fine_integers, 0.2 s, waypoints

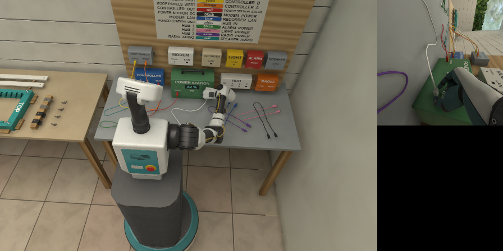R 631 -286 890, 73 12 -67, -11 99 6, 11, tips 15 28 124, 16 65 125, 7 44 73, -10 40 66, -22 39 59. Base. Camera -600 -215 2168, 60 2 -80, 6 -100 1
63123,-28607,89045,-958,23047,1217,1087,1540,2840,12398,1579,6497,12479,653,4356,7327,-1005,4019,6554,-2176,3874,5908,0,0,0

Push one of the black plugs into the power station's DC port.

57348,-30452,93341,257,23584,496,43,1585,3823,12166,1659,5593,12267,656,4340,7188,-1007,4045,6375,-2113,3890,5777,-34,44,0
